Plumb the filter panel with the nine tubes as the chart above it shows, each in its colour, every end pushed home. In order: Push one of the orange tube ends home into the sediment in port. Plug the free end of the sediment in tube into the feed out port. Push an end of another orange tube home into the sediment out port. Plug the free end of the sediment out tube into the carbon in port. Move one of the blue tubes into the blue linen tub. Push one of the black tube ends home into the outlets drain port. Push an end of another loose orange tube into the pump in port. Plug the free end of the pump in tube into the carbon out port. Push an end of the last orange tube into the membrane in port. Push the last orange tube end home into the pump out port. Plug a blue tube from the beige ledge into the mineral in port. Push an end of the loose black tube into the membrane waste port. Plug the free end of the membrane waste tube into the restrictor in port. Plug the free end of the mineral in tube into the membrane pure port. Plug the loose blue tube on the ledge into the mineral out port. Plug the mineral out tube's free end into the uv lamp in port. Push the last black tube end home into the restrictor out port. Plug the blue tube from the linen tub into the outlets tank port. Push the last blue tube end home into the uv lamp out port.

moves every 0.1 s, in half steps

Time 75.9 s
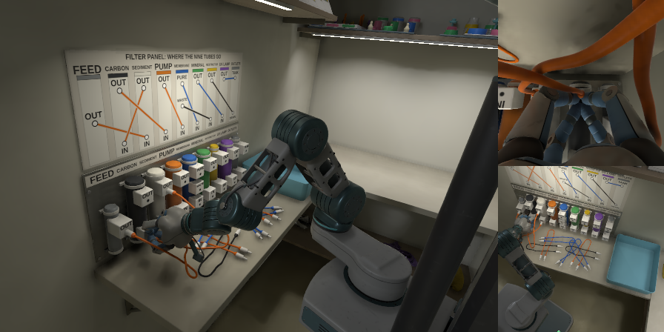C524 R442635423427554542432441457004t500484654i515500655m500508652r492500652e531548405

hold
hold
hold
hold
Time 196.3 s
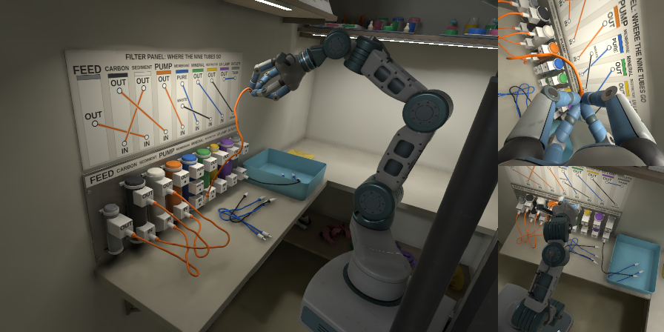C524 R509537478423557530510465593002t500486655i514500655m500507652r491500652e612532426

hold
hold
hold
hold
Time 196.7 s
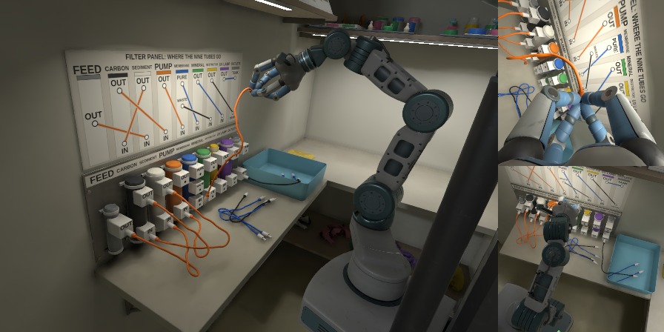C524 R509537478423557530510465593002t500486655i514500655m500507652r491500652e612532426

hold
hold
hold
hold
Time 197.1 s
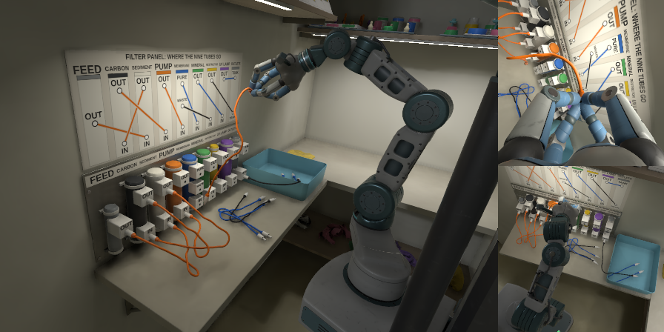C524 R509537478423557530510465593002t500486655i514500655m500507652r491500652e612532426

hold
hold
hold
hold
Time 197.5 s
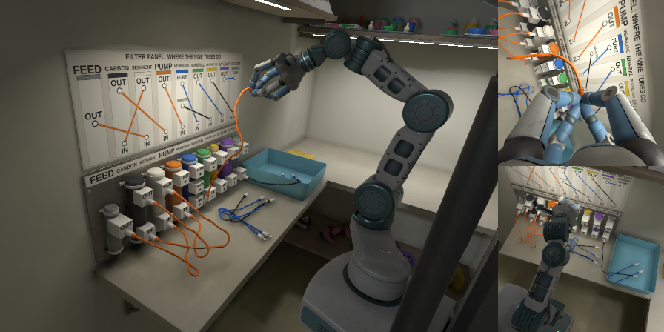C524 R509537478423557530510465593002t500486655i514500655m500507652r491500652e612532426

hold
hold
hold
hold
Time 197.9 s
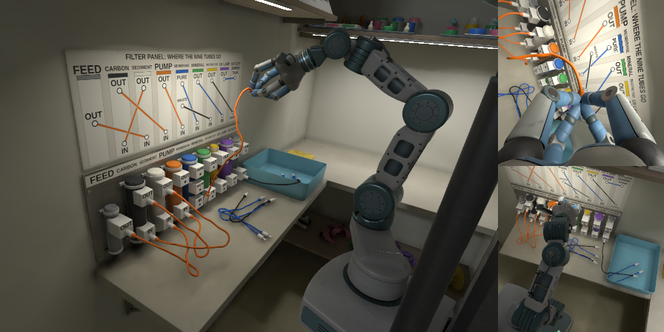C524 R509537478423557530510465593002t500486655i514500655m500507652r491500652e612532426

hold
hold
hold
hold
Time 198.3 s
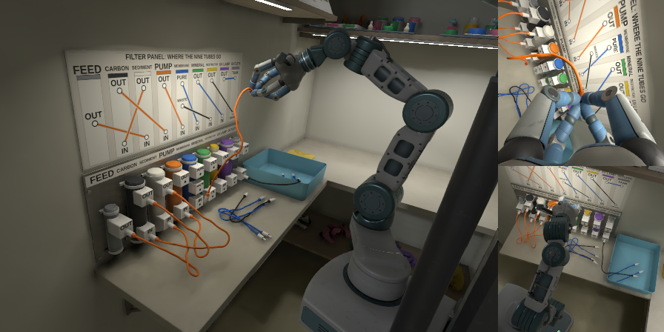C524 R509537478423557530510465593002t500486655i514500655m500507652r491500652e612532426

hold
hold
hold
hold
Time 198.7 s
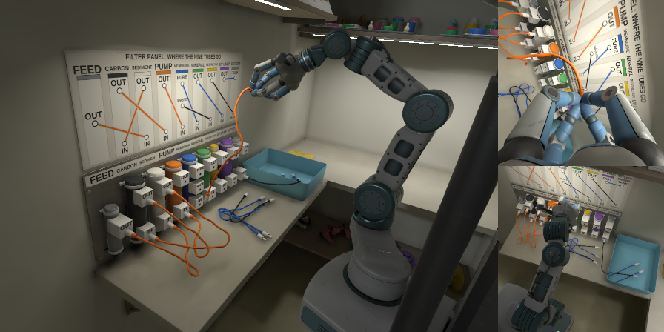C524 R509537478423557530510465593002t500486655i514500655m500507652r491500652e612532426

hold
hold
hold
hold
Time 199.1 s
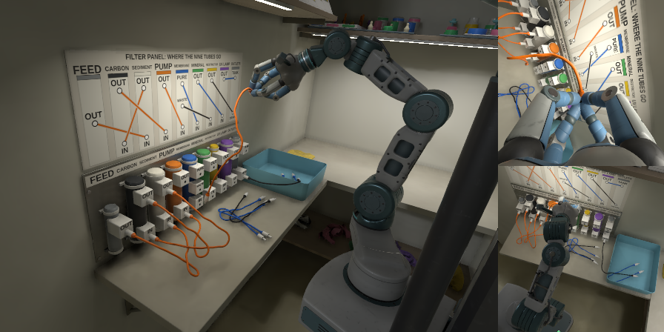C524 R509537478423557530510465593002t500486655i514500655m500507652r491500652e612532426

hold
hold
hold
hold
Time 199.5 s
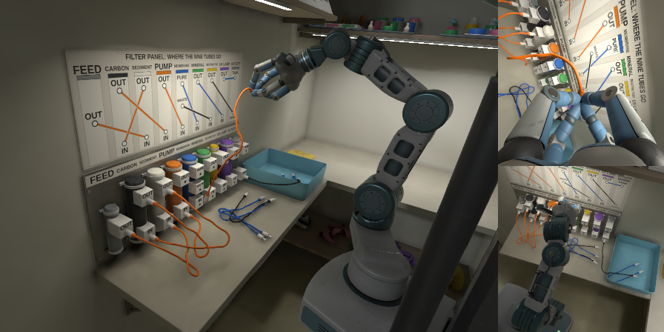C524 R509537478423557530510465593002t500486655i514500655m500507652r491500652e612532426

hold
hold
hold
hold
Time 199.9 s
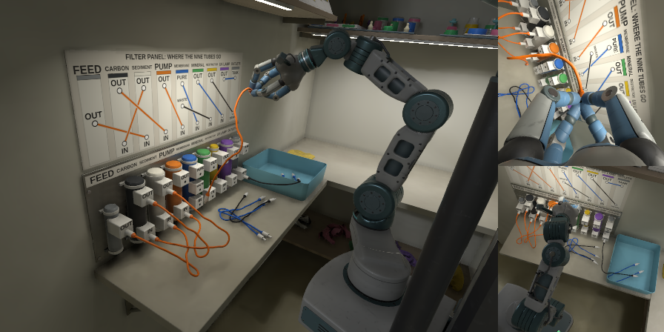C524 R509537478423557530510465593002t500486655i514500655m500507652r491500652e612532426

hold
hold
hold
R513508510505496494500
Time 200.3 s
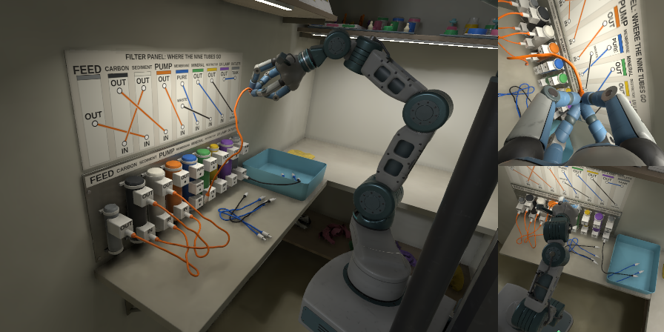C524 R509537478424557530509464593002t500486655i514500655m500507652r491500652e612532426

R527518521514492488500
R549534538524488478500
R566546552533482470500
R578554563538478464500
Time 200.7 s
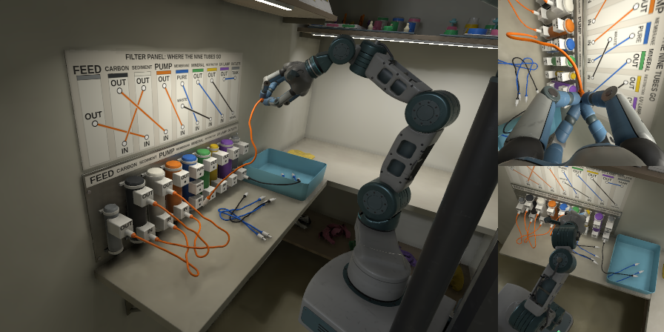C524 R520545487431564534492446584002t500486655i514500655m500507652r491500652e613532424

R582558567539476462500
R584558565538476461500
R584558565538474458500
R584558565536474457500
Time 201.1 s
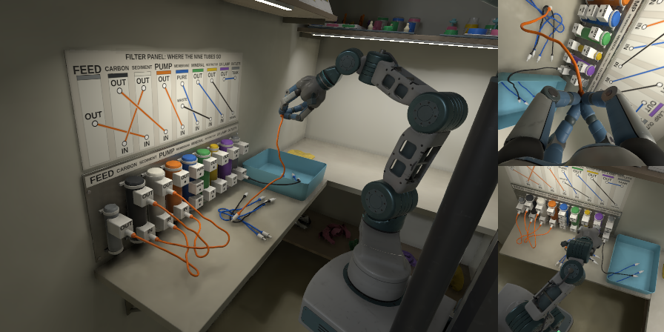C524 R539558502444572541460433562002t500486655i514500655m500507652r491500652e614532421

R582560567534474456500e499500494
R582558567533472455500
R579560561530472455500
R560562544527468455500
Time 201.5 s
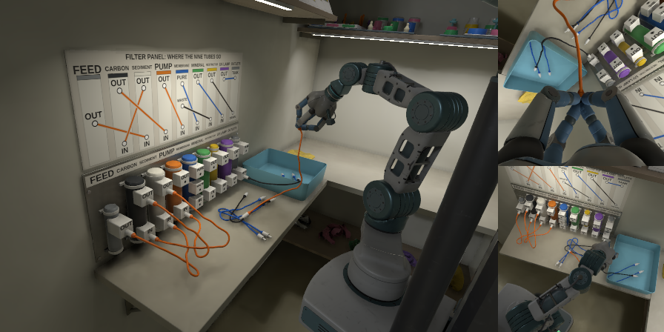C524 R556571515458577548429439535002t500486655i514500655m500507652r491500652e614532420

R534564519522464456500
R496566482515458461500
R461568452510452465500
R442572435505448468500
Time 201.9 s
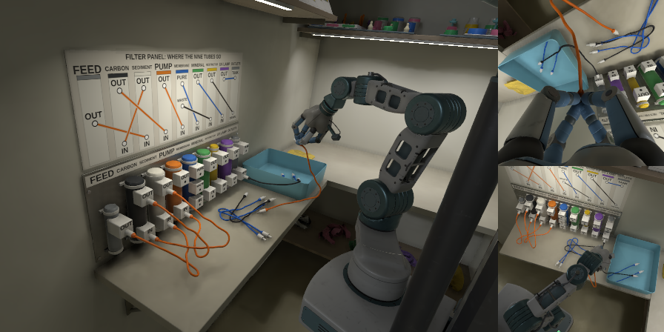C524 R554586510464583543409460502002t500486655i514500655m500507652r491500652e612533419

R435572427502446468500
R434572426502444471500
R434572426500442474500
R435574427500442477500
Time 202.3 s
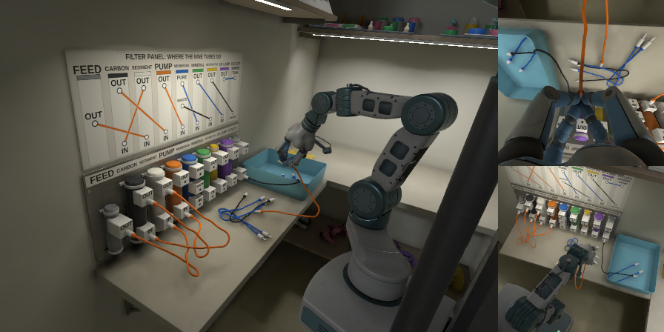C524 R540602494467589530410479463002t500486655i514500655m500507652r491500652e610533421

R437574425500442480500
R435572424501440483500t500529480i458500464m500466469r535500469
R432570427499444484500t500531476i455500457m500463463r538500463
R424564438499458489500
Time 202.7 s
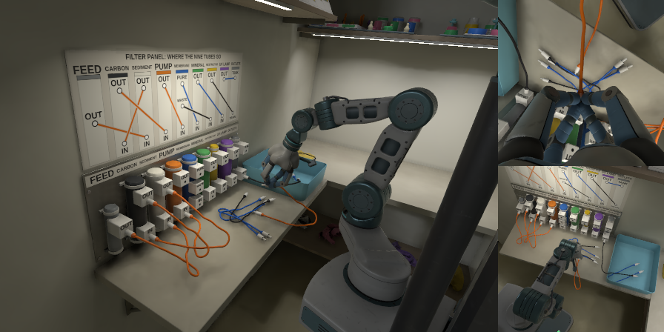C524 R526617478469593517430489429002t500486655i514500655m500507652r491500652e603532427

R412556447498478496500
R396544457496506505500
R386532467496530512500
R380526475493544515500
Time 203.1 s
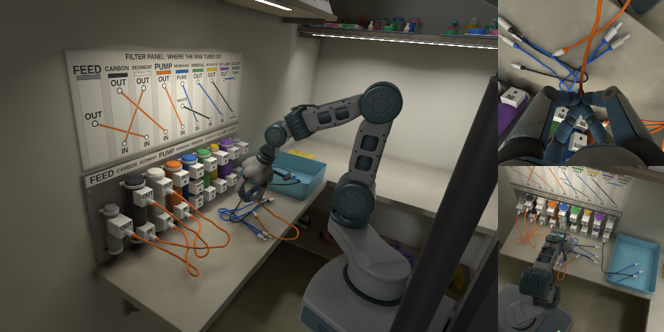C524 R503626470467593517426485435002t500486655i514500655m500507652r491500652e586531433

R382528476492550517500e398504514
R395534482491554518500
R413538488488552519500
R433532498491540515500
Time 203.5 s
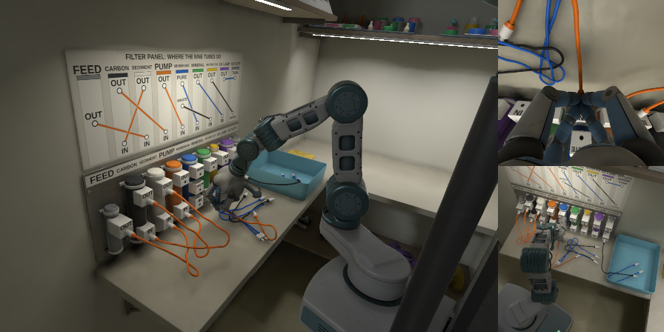C524 R482634466464590522410472466002t500486655i514500655m500507652r491500652e564533435

R453522509494526511500
R472510514
R483502512t500530478i457500461m500465467r536500466
R489498507t500525483i462500469m500470475r531500474
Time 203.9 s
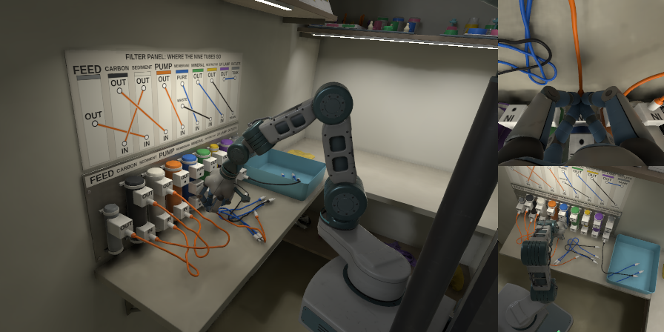C524 R476636468462590524409469474002t500486655i514500655m500507652r491500652e556534436

R495498504500502500500t500522486i466500474m500474479r527500479
hold
R499500502
Rt500518489i472500481m500480485r522500485
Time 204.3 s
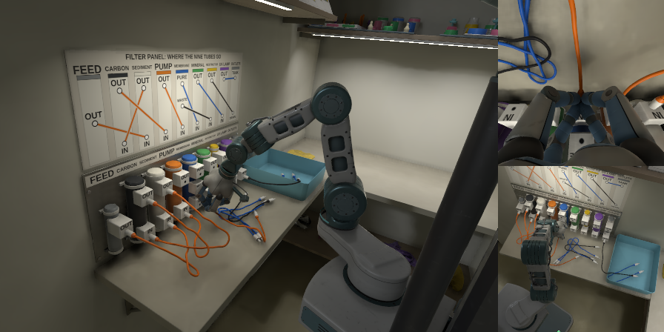C524 R476636469463590524408469475003t500485655i514500655m500507652r491500653e555535436

Rt500514493i478500487m500485491r516500490
Ri478500486m500485490
hold
hold
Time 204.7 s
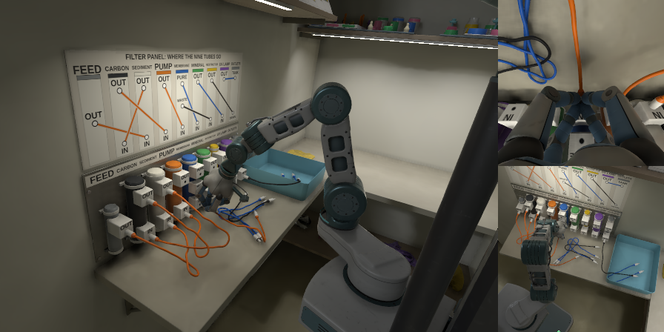C524 R476636469463590524408469475004t500485655i515500656m500508653r490500653e555535436

hold
hold
R499500502
R498500503499498502500
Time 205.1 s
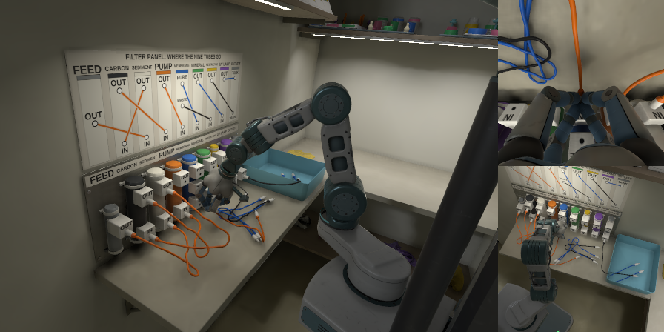C524 R475636469463590524409469475004t500485656i515500656m500508653r490500653e555535436

R494498505
R491498508
R487498507
R488498506
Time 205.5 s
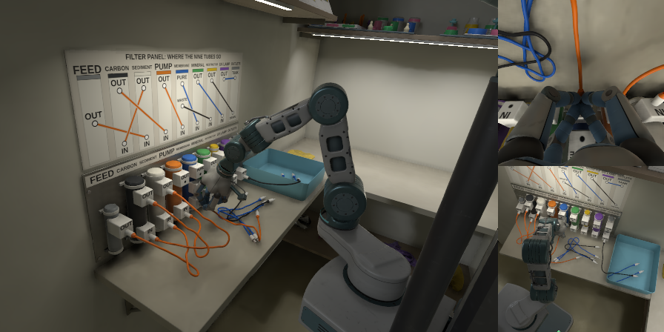C524 R473636470462590523409468474004t500485656i515500656m500508653r490500653e554535437

R491498505
R494498505502500501500
R494500505t500518489i472500481m500479485r521500485
Rt500521486i467500476m500475480r526500480
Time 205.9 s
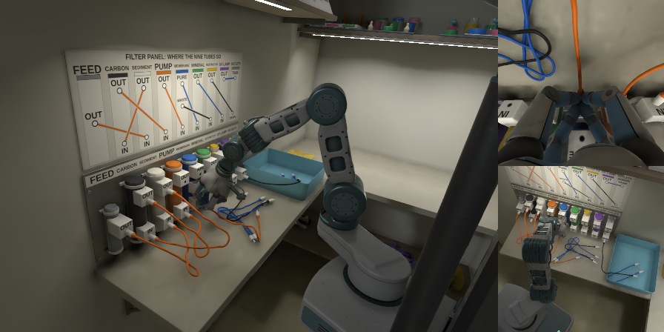C524 R473636471462590523409468474004t500485656i515500656m500508653r490500653e553535437

R495498504t500524483i463500471m500471475r530500475
Rt500527480i459500465m500467470r534500470
Rt500530477i456500460m500464466r537500465
R496498502504500505500t500532476i455500457m500463464r538500463
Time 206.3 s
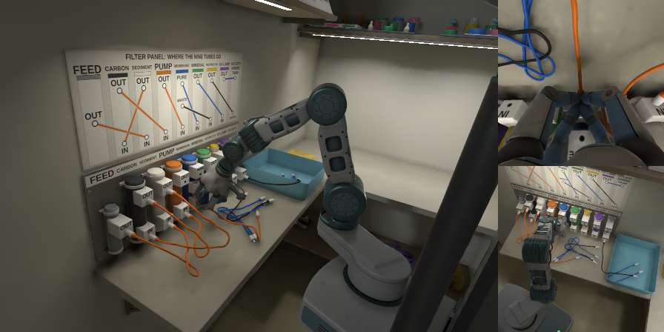C524 R473636470462590523409468474002t500485655i515500656m500507652r491500653e553535437

R499496502509500515500
R500496500511500521500
R500494500513500523500
R497494500511500519500
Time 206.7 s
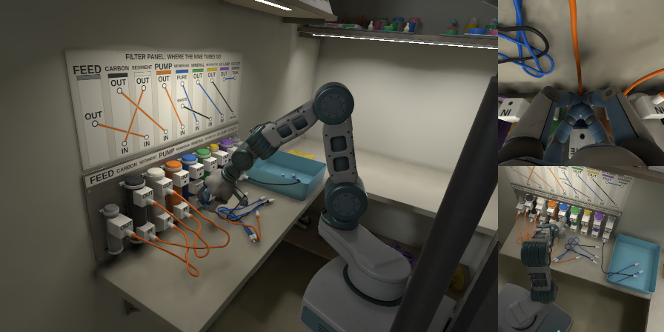C524 R473635470451582530414459471002t500486655i515500656m500507652r491500653e556534436

R496494502509500515500
R494496505508500516500
R489498507513500523500
R488498506516500528500
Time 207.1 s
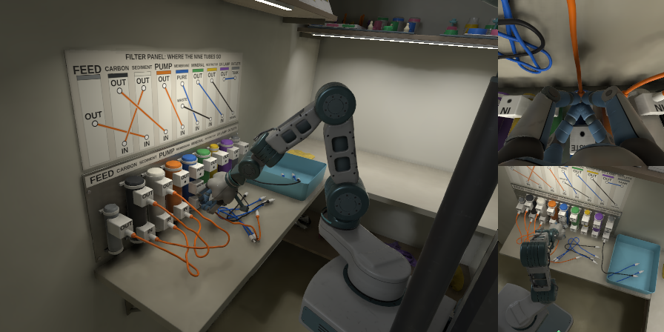C524 R473636471442573535419451468002t500486655i515500656m500507652r491500653e557534435

R491496505518500529500
R491496505518500529500e476514494
R489496507518502532500e466522491
R489496507518502532500e451528485
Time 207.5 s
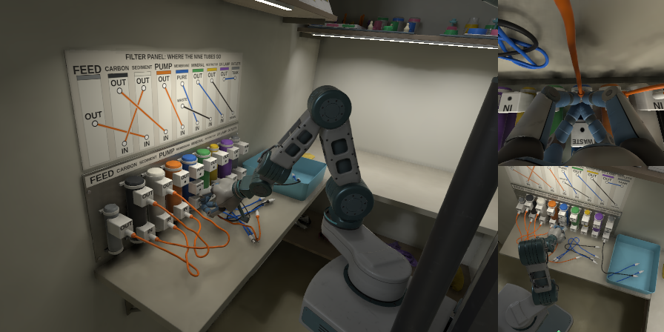C524 R473636470429556543429440462002t500486655i515500656m500507652r491500653e553537433

R488496509518500532500e439542478
R483494509514500524500e448538479
R475492513e477520497
R469490517502500504500e503504512
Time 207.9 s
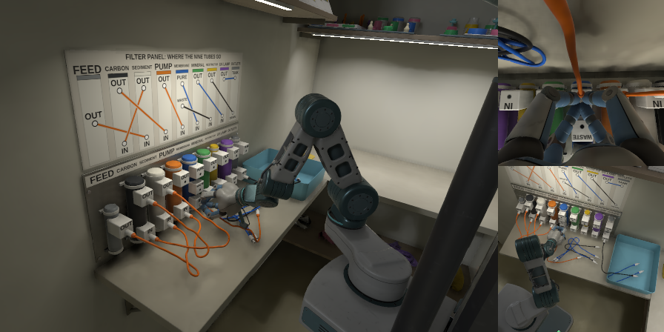C524 R473635471424546546435436458002t500486655i516500656m500507652r491500653e546542430

R468488518498500499500
R471492515496500495500
R480498512495500491500t500526480r538500463
R483498512495500494500i460500461m500463464r538500465
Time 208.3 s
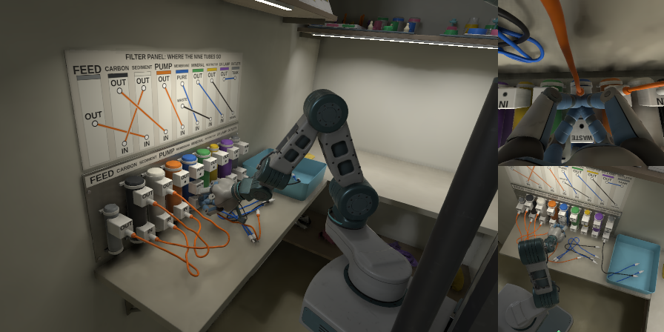C524 R471634472427552544432439460000t500491652i510500653m500507652r491500651e551539433

Rt500494505i503500504m500506506r493500506
R483500509500500500500
Rt500496505r494500506
Rt500499503i497500501m500503504r496500505
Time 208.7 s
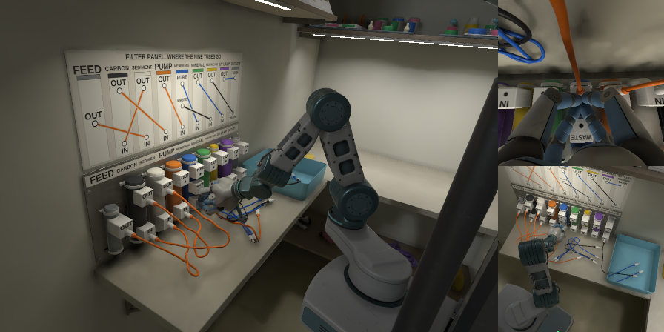C524 R471634471428554544431439461000t500490655i515500658m500508654r490500654e552538433

R495504504500500500500t500500502i495500500m500502503r497500504
Rt500501502i494500500m500502503
Rt500502501i493500499m500500502r499500502
Rt500503501i492500498r499500502
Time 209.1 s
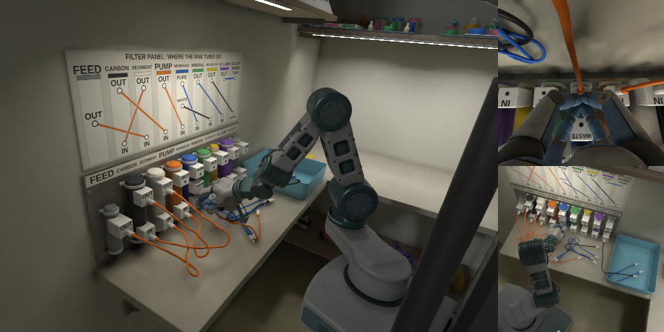C524 R472634471428553544431439460000t500490658i513500660m500509656r489500656e553538433

Rt500503500m500499501
Rt500503500m500498501r501500502
R489508507
R491508505t500491499i504500497m500509500r492500501
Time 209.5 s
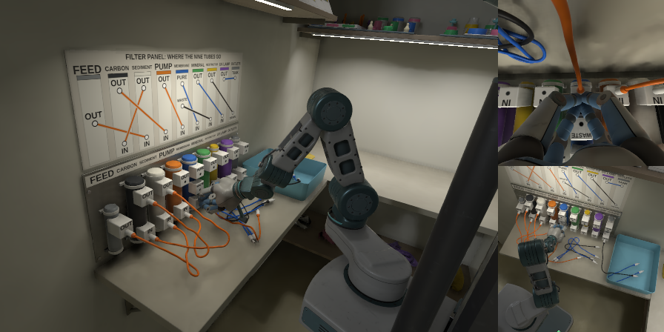C524 R472633471428553544431439460000t500491659i513500660m500509658r489500657e553538433

R492508504498500499500t500479500i516500497m500521500r478500500e502506504
R496508502t500479499i516500498m500521500r474500500e509506505
R501502498t500480500i514500499m500520502r473500501e509504502
R502496497t500493499i506500500m500518503r476500502e508502499
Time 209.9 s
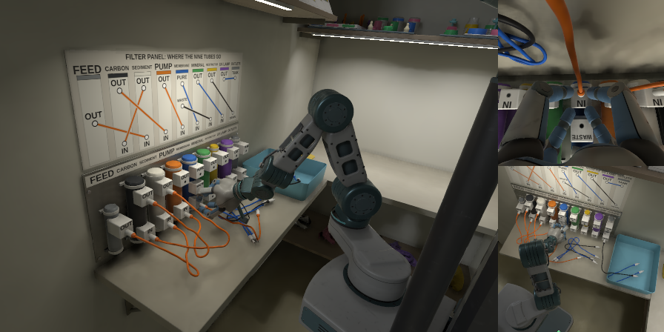C524 R473634470428554544431439461038t500468657i529500658m500525656r467500656e554539433

R504496495t500499500m500515503r488500502e511500499
R506496495t500503501m500509502r500500502e516500499
R508498496502500501500t500503500m500499500r507500501e511500499
R507504498502500504500t500504500i498500500m500495500r505500501e498508496
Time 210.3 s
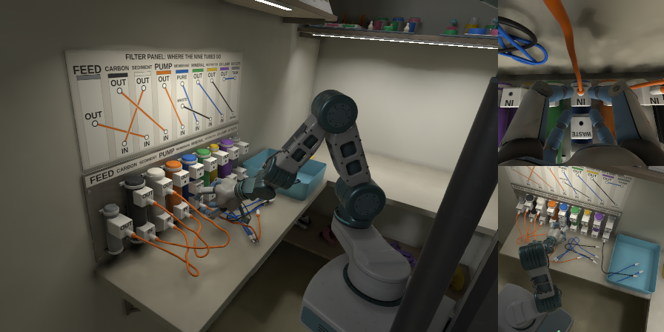C524 R474634470428553544431439460045t500470658i529500658m500534658r464500658e557539433

R504514498505498506500r505500500e484516495
R503520500507498508500m500495500r505500500e473522492
R503522500507498508500t500501500r506500500
R501518498505498506500r506500500
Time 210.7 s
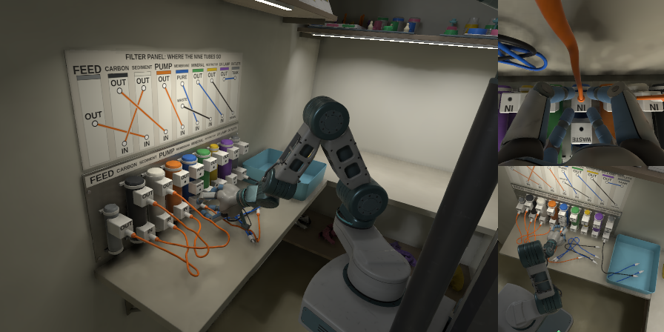C524 R474638469424548545435437457037t500472657i528500658m500528658r470500658e552543431

R501512498t500504499i494500498m500495498r504500498e491518493
R502506501502500501500t500501500i499500500m500499500r502500500
R502500501502500501500
Ri502500501
